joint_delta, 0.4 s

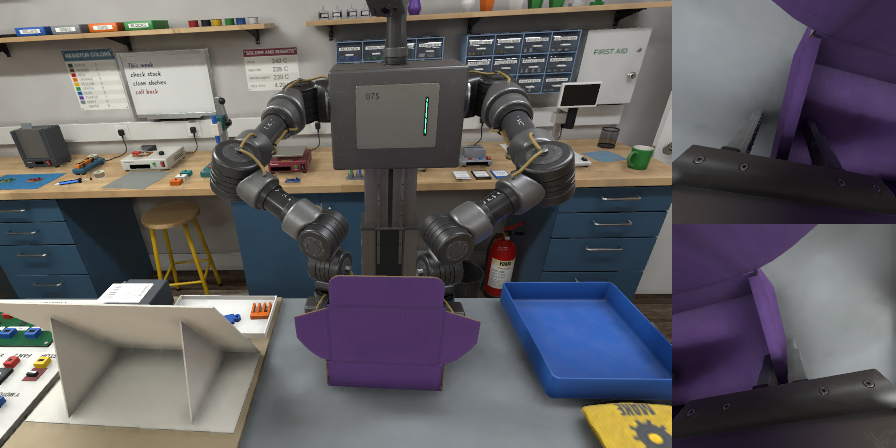R joints 81 18 -112 87 -62 -15 159, 547 -157 24, 15 -1 -99, -2 -100 1, 9. L joints 78 6 -109 77 -65 -14 160, 546 64 16, 14 0 -99, -2 -100 0, 60. Torso joints 891. Base. Camera 1164 -74 673, -88 -9 -47, -7 100 -5

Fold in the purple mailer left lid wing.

R494497498491508502493497 L543508512542468522535501 T499 B500500500
